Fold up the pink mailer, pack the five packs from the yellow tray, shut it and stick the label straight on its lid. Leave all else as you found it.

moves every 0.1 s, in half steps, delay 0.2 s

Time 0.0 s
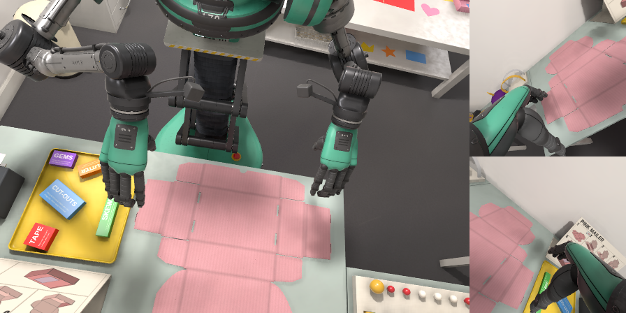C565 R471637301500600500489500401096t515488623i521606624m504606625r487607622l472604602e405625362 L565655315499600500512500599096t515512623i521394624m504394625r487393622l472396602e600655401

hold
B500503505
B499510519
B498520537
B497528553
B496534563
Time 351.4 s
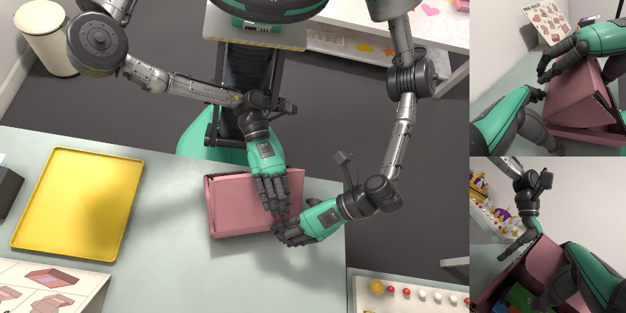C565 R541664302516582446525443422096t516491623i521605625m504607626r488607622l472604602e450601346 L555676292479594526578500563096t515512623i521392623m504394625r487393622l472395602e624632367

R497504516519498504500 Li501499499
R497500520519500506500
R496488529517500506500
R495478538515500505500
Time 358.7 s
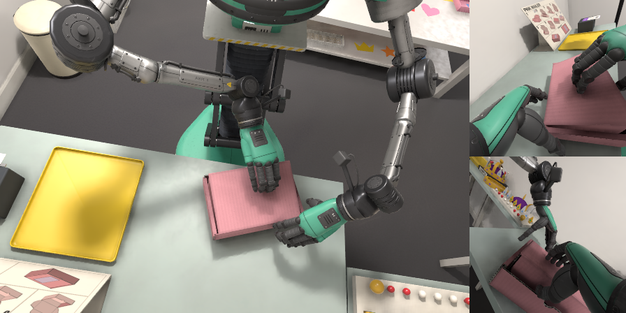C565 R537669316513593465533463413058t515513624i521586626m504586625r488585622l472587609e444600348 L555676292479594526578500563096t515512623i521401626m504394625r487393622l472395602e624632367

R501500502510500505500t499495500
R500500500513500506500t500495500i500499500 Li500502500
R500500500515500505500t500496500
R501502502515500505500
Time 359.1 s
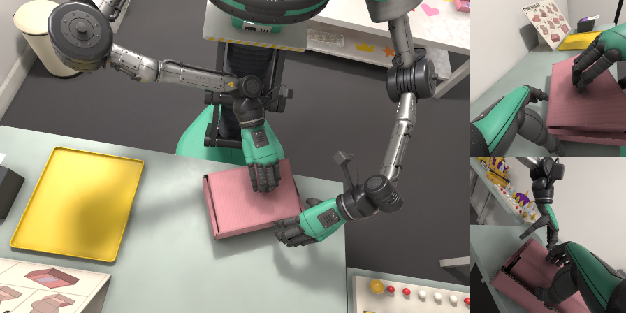C565 R537669317510595471533469411060t515510624i521585626m504585625r488585622l472587609e444599347 L555676292479594526578500563096t515512623i522405627m504394625r487393622l472395602e624632367

R501502502515500505500i500499500
R500500500515500505500t500507500i500497500m500498500e506482493
R500500500515500505500t501511500i500495500m500497500 Li499500500
R500502500517500506500t501512500i500495500
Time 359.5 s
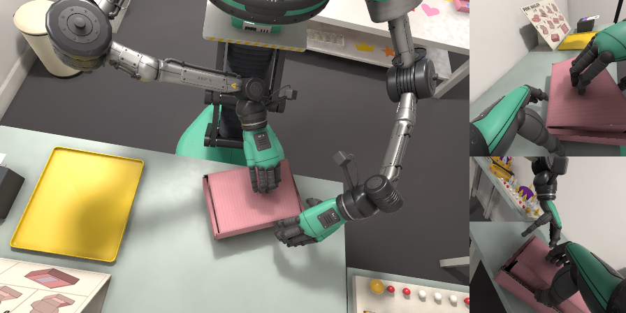C565 R537670317507598480534479408063t515507624i521585626m504586625r488585622l472587609e445597347 L555676292479594526578500563096t515512623i521405627m504394625r487393622l472395602e624632367

R500500500517500506500t501511500i500493500m500495500r500494500l500493500
R502500499515500505500t500512499m500494500r500493500 Li500494499
R502504499515500505500t500509499m500495500 Li501491498
R502504499515500505500t500506499i500495500r500497500l500498500 Li501491498
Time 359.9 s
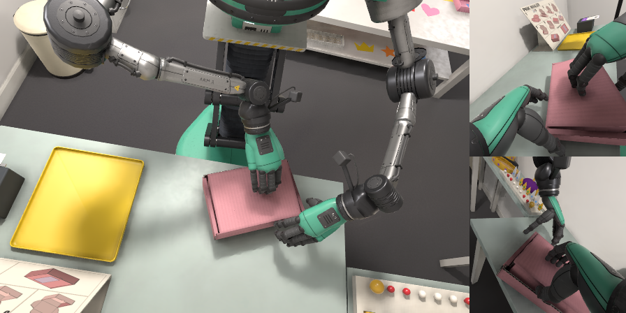C565 R537669317503600491535490407056t515513625i521583626m504585625r488582622l472583609e446594345 L555676292479594526578500562096t515512623i520404627m504394625r487393622l472395602e624632367

R500506500515500507500t500503500i500497500m500497500
R500508500517500506500t500502500
R501510497515500505500t500502500i500497500m500497500r500498500l500498500
R501506497512500504500t500497500i500501500m500502500r500507500l500508500e513492495
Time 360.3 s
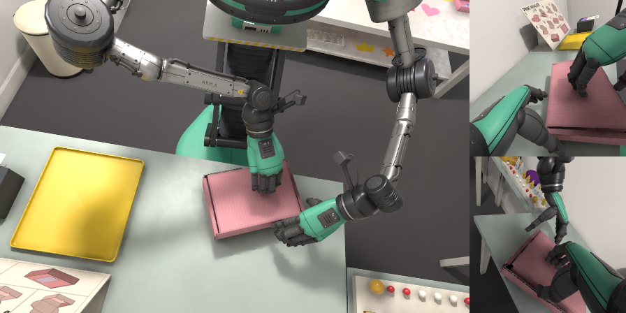C565 R537670318499600500534500406052t516515624i521582626m504582625r488577622l472579609e447592345 L555676292479594526578500562096t515512623i521395624m504394625r487393622l472395602e624632367

R500486500505500502500t499494500i500503500m500503500r500508500l501506500 L506494493500498500500
R494466502496500500500i500504500l501505500 L512486487500494500500
R475460501485500495500t500496500i500502500l500502500 L522474492
R450468498480500493500 L530464499
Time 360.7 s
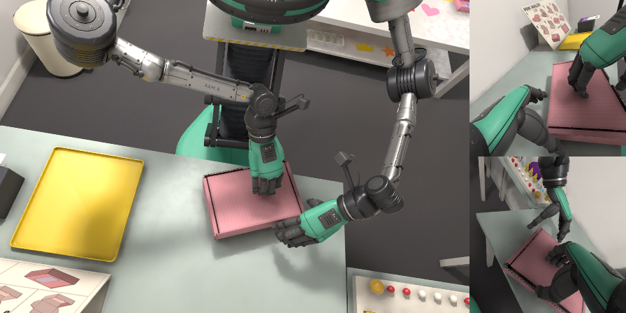C565 R537669318497600506534507406056t515512625i521583626m504583625r488584622l473585609e449590344 L556675291479594526578500563096t515512623i521395625m504394625r487393622l472395602e624631367

R421478494475502490500e416490543 L534456506
R398486491470502490500e399494562 L534456511
R388490493470502490500e391502580 L538460522496502495500
R388492493470502490500e395512595 L541466536491506493500
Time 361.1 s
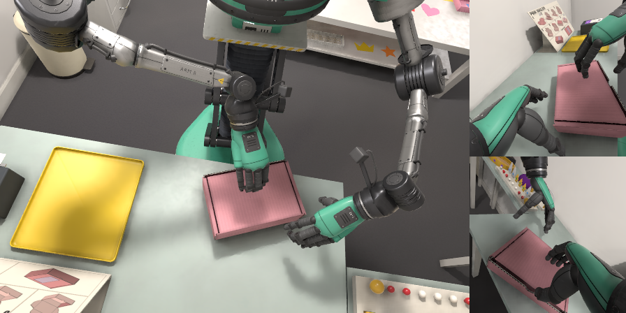C565 R525663316503600491534491406060t515510625i521585626m504584625r488585622l472587609e437588349 L562668291478594526576500565096t515512623i521395625m504394625r487393622l472395602e627629367

R391490494470502490500e404512607 L540472549488508490500
R395490493470502490500e416510613 L536480555485510489500
R412494495476502492500e439508598 L528486547487510488500
R435498497481502494500e461506572 L519492533490508491500
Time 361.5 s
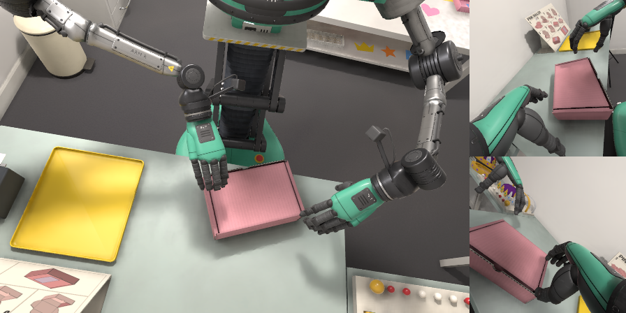C565 R503661314510595470531469410060t515509625i521585626m504584625r488585622l472587610e416589368 L570662299484597520579500562096t515512623i521395625m504394625r487393622l472395602e636624374

R465500498 L511496517
hold
R499500498
hold
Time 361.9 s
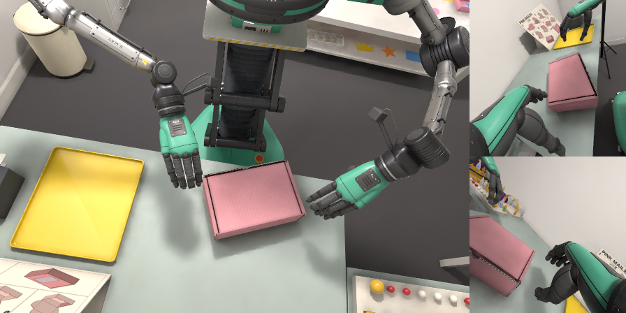C565 R492660313513591460529458414060t515509625i521585626m504584625r488585622l472587610e407590383 L574660305490599514581500558096t515512623i521395625m504394625r487393622l472395602e643620381

hold
Re496516512
Re494532524
Re495536527
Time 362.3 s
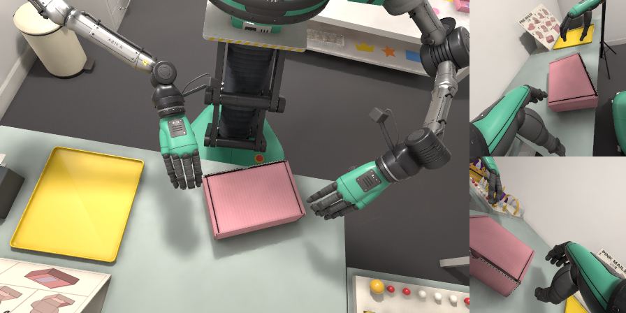C565 R492660313513591460529458414060t515509625i521585626m504584625r488585622l472587610e407590383 L574660304490598514582500558096t515512623i521395625m504394625r487393622l472395602e643620381

Re497532525
Re498532524
Re498532524
R498500501e500530523
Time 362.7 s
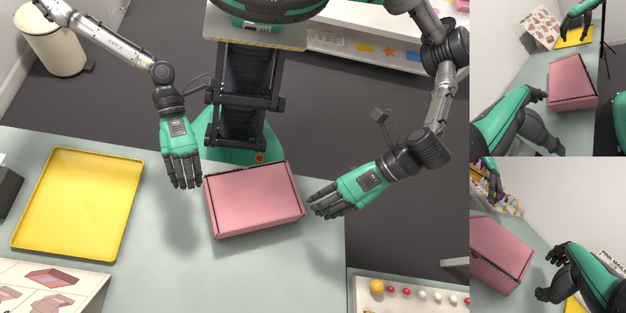C565 R492660313513591460529458414060t515509625i521585626m504584625r488585622l472587610e406596388 L574660304490598514582500558096t515512623i521395625m504394625r487393622l472395602e643620381

Re500530523
Re502530523
Re505532524
Re505532524
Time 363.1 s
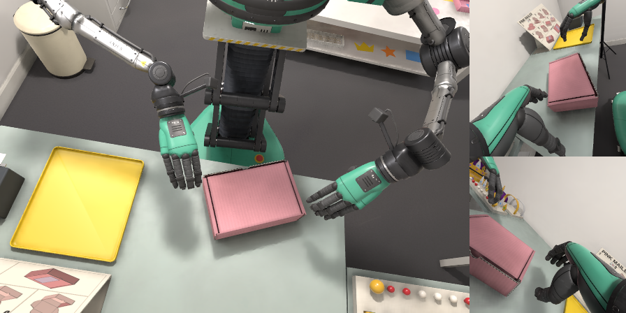C565 R492660313513591460528458414060t515509625i521585626m504584625r488585622l472587610e406603393 L574660304490598514582500558096t515512623i521395625m504394625r487393622l472395602e643620381

Re507536525
Re510536526
Re511538528
R500500500e513540529
